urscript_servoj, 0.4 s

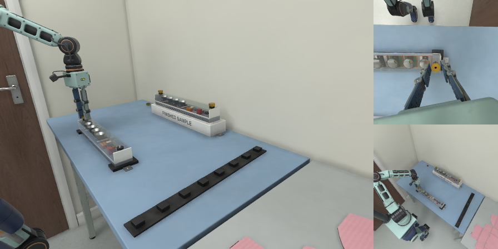R joints -81 59 -72 117 67 62 138, 413 196 81, 0 0 -100, -28 96 0, 32. Torso joints 409. Base. Camera 201 -825 355, 56 75 -34, 79 -61 -4
servoj([-1.4061, 1.0264, -1.2645, 2.0369, 1.1696, 1.0885, 2.4150])
rq_move(195)
set_torso([0.409])
set_base([0.000, 0.000, 0.0000])

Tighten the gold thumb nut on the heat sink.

servoj([-1.3864, 0.9839, -1.2282, 2.0369, 1.1319, 1.0486, 2.0893])
set_base([0.000, 0.000, -0.0001])
